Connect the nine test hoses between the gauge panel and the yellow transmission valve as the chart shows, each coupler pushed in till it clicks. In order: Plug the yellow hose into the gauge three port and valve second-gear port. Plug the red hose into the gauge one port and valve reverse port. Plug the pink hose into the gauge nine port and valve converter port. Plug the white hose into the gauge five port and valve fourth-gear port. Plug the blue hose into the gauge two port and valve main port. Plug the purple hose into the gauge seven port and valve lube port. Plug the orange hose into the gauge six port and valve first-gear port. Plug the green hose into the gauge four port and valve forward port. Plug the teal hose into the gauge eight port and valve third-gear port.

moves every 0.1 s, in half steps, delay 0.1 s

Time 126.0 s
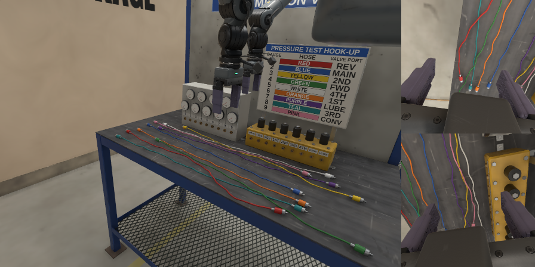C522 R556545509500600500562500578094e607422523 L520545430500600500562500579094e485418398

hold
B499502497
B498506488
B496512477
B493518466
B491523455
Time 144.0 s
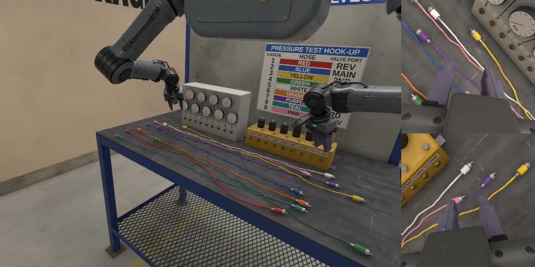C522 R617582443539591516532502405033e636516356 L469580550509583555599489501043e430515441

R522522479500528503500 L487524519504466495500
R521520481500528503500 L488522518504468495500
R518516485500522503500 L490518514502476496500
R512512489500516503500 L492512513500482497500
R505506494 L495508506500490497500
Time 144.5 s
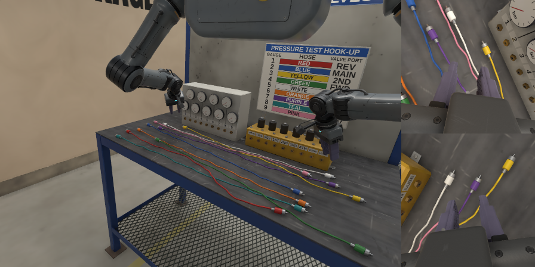C522 R623588438539592506508502400033e630519351 L466586555497582557595484527032e438522441

R502502499
hold
hold
B500500499
B500500489
B500500473
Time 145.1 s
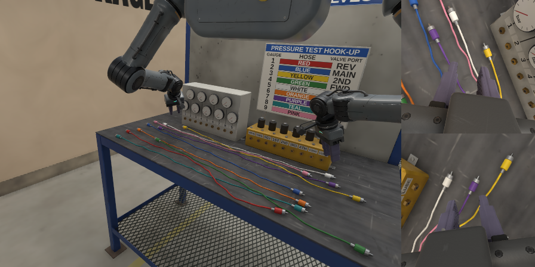C522 R624588438539592505506502400033e628519350 L466587556496582557594483530032e439523441

B500500461
B500500461
B500500474
hold
hold
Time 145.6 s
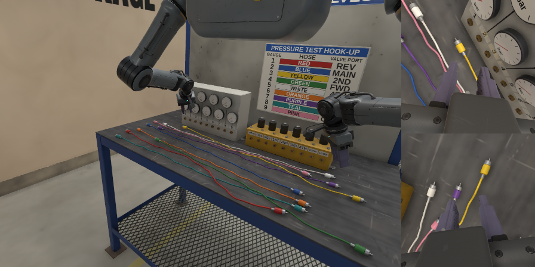C522 R626588427539592500495502400033e620519339 L483587562503582557597483519032e443523452

hold
hold
hold
R508510490500508500500 L497510508501492499500
R518520481500516503500 L493522517500480497500
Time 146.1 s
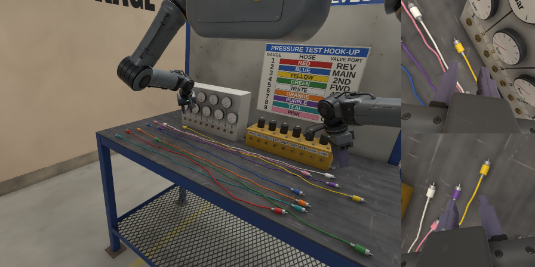C522 R626588427539592500495502400033e621519340 L483587562503582557597483519032e443522451

R524524476500524503500 L492530521500472494500
R523528471500530503500 L492530524500468494500
R524530473500532503500 L490532522500466494500
R524532473498532504500 L490532522502464493500
R524532476498532504500 L492532521503464495500
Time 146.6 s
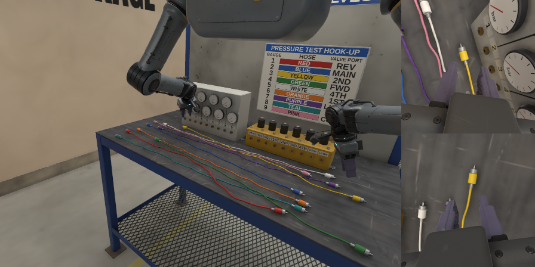C522 R632595420535593491471502404033e612522337 L481594568492582557588479543032e450528456

R521534478500530503500 L495532518502466496500
R518534484500524503500 L498534515500474497500
R513530491500514500500 L499530511500482497500
R506518497500506500500 L498518507
R504506499
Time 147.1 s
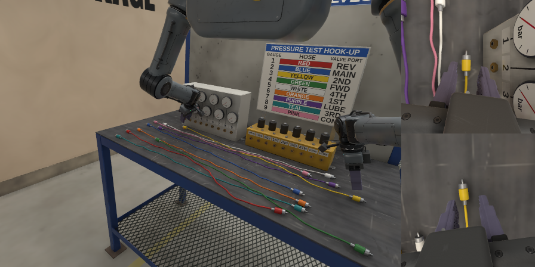C522 R637604415529594483449500414033e603527340 L479603573480582554572474565032e459532462

L499500499500500500500
hold
L499502501
R503504500 L495514512e501500516
R506508500500502500500 L490528522
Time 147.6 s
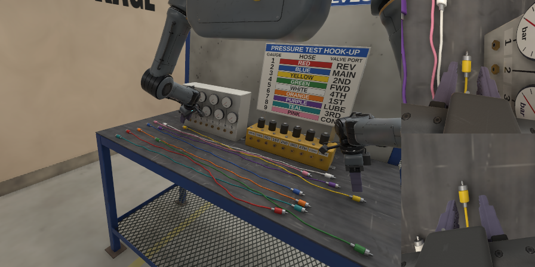C522 R638605415529594482448500414033e603527340 L479604573480582554571474566032e460532463

R508510500500504500500 L491536526
R511512498500504500500 L496542522
R511516498500504500500 L501536516
R510518499500506500500 L502528509
R510518499500506500500 L501516504
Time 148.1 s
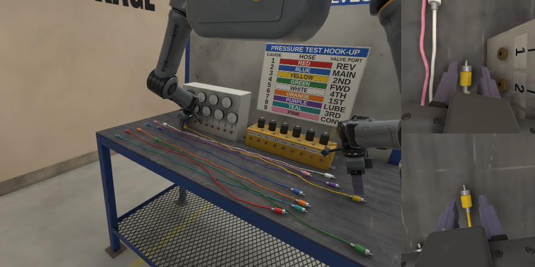C522 R640608415529594482446500416033e602528342 L478614579480582554571474566032e464533470

R509518498500504500500 L500506500
R507516499 L493506493
R506516500 L485504484
R501514499 L480506478
R499514496 L483506478497500503500
